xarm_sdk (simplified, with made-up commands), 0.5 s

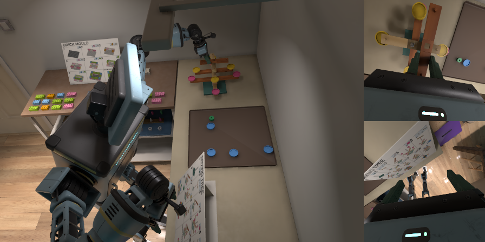R 431 -198 403, 0 0 -100, 0 -100 0, 110. L 221 784 255, 29 13 -95, 38 -93 -1, 25. Base. Camera 727 -471 1274, -35 56 -75, 91 39 -12
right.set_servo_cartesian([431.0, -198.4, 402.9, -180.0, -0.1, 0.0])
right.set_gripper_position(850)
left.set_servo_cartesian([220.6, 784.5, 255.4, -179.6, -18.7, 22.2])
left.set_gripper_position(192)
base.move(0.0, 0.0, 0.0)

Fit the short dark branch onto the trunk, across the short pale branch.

right.set_servo_cartesian([430.9, -198.8, 403.1, -180.0, -0.1, 0.0])
left.set_servo_cartesian([216.4, 787.7, 249.7, -179.8, -18.6, 23.2])
left.set_gripper_position(130)
